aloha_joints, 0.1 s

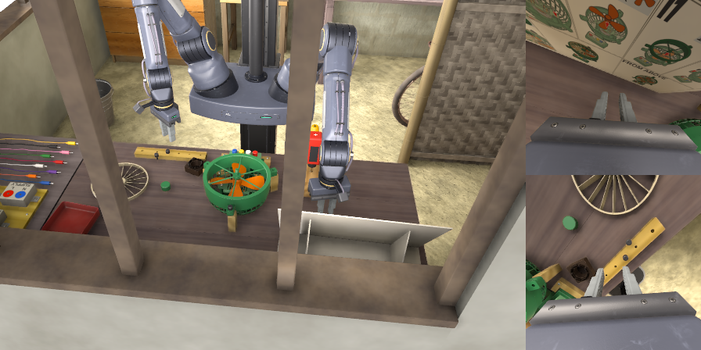R joints 3 22 -10 133 -39 25 64, 315 -263 119, 0 0 -100, -66 -75 0, 33. L joints 0 55 -16 72 -9 51 12, 582 278 92, 0 0 -100, 26 -97 0, 20. Torso joints 581. Base. Camera 1511 174 1085, -73 -7 -68, -10 99 1
[-0.005, 0.965, -0.273, 1.258, -0.159, 0.887, 0.213, 0.18, 0.057, 0.382, -0.177, 2.325, -0.677, 0.444, 1.123, 0.30, 0.581, 0.000, 0.000, 0.000]

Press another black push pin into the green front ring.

[-0.005, 0.967, -0.273, 1.256, -0.159, 0.887, 0.213, 0.18, 0.106, 0.439, -0.276, 2.371, -0.758, 0.309, 1.151, 0.30, 0.581, 0.000, 0.000, 0.000]
